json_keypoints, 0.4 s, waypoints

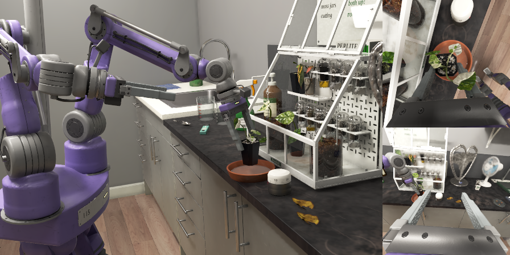R 385 -241 1200, 87 44 -25, 45 -89 -2, 80. L 544 81 988, 32 -5 -95, -63 -75 -17, 55. Camera 630 -1161 1340, -20 95 -23, 98 19 -7
{"right": {"points": [281.0, -293.9, 1229.4, 362.4, -196.7, 1200.8, 407.2, -286.1, 1199.2]}, "left": {"points": [506.4, 87.6, 1101.6, 520.8, 53.1, 981.6, 568.1, 109.4, 994.3]}}

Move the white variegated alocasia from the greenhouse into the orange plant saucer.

{"right": {"points": [281.0, -293.9, 1229.4, 362.5, -196.7, 1200.8, 407.2, -286.1, 1199.2]}, "left": {"points": [506.7, 87.6, 1073.0, 522.0, 54.0, 953.3, 567.6, 108.3, 965.5]}}
